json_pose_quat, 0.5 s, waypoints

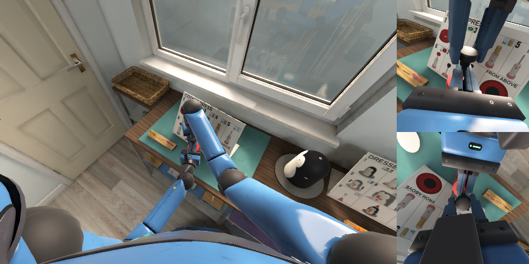R 553 63 239, 0 0 -100, -28 96 0, 35. L 553 63 196, 98 -7 -21, -7 -100 0, 9. Base. Camera 103 5 931, 58 4 -81, 7 -100 0
{"right": {"position": [0.553, 0.063, 0.239], "rotation": [0.001, 0.142, -0.990, 0.001], "gripper": 0.035}, "left": {"position": [0.553, 0.063, 0.196], "rotation": [0.022, 0.777, -0.024, 0.629], "gripper": 0.009}, "base": [0.000, 0.000, 0.000]}

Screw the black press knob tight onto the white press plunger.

{"right": {"rotation": [0.001, -0.020, -1.000, 0.001], "gripper": 0.024}, "left": {"gripper": 0.000}}
